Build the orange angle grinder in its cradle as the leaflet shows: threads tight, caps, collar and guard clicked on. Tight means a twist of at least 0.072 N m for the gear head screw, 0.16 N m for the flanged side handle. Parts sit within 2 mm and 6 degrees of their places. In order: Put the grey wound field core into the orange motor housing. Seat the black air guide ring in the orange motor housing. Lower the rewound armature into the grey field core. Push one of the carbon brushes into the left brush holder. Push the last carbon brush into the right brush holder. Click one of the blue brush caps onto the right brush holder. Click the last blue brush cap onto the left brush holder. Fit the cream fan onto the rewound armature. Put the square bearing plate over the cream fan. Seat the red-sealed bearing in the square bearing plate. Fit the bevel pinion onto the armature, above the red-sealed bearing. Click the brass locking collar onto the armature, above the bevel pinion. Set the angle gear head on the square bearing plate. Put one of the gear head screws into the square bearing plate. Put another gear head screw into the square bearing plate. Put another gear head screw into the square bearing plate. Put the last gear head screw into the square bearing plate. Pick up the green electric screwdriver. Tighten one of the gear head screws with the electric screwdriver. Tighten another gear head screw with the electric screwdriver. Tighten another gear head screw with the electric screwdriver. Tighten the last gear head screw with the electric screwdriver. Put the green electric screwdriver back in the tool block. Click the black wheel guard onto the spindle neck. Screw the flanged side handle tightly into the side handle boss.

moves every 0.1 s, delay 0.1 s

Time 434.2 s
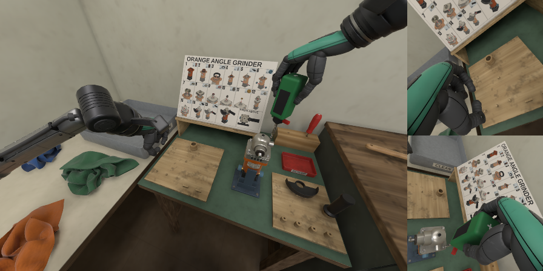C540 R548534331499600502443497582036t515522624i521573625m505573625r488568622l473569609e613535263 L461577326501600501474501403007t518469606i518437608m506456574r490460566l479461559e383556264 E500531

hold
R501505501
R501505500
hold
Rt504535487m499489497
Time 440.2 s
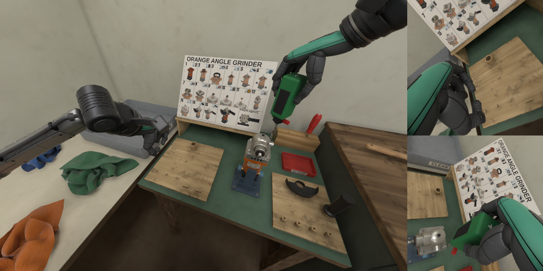C540 R548534331499600502448498585036t514522624i520572625m504573625r488568622l473569609e613535263 L461577326501600501474501403007t518469606i518437608m506456574r490460566l479461559e383556264 E500531

hold
hold
hold
hold
hold
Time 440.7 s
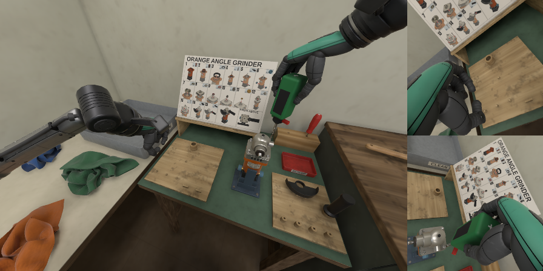C540 R548534331499600502448497585036t514522624i521572625m504573625r488568622l473569609e613535263 L461577326501600501474501403007t518469606i518437608m506456574r490460566l479461559e383556264 E500531

hold
R501504501499501499500
hold
hold
R500505500t503535487
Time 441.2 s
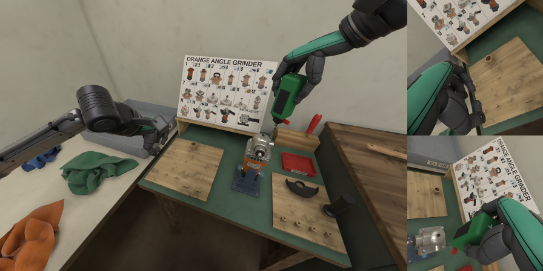C540 R548534332500600502449498586036t514522624i521572625m504573625r487568622l473569609e613534263 L461577326501600501474501403007t518469606i518437608m506456574r490460566l479461559e383556264 E500531

hold
R501505500
hold
hold
hold
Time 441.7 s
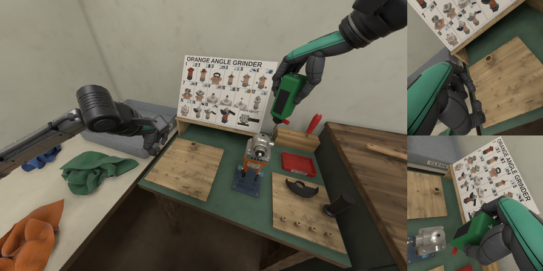C540 R548534331500600503449497586036t514522624i521572625m504573625r487568622l473569609e613535263 L461577326501600501474501403007t518469606i518437608m506456574r490460566l479461559e383556264 E500531

hold
hold
hold
Rt504535488
hold
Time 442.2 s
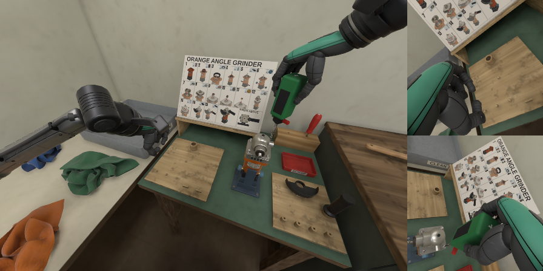C540 R548534331500600503449498586036t514522624i521572625m504573625r487568622l473569609e613535263 L461577326501600501474501403007t518469606i518437608m506456574r490460566l479461559e383556264 E500531

hold
hold
hold
hold
hold
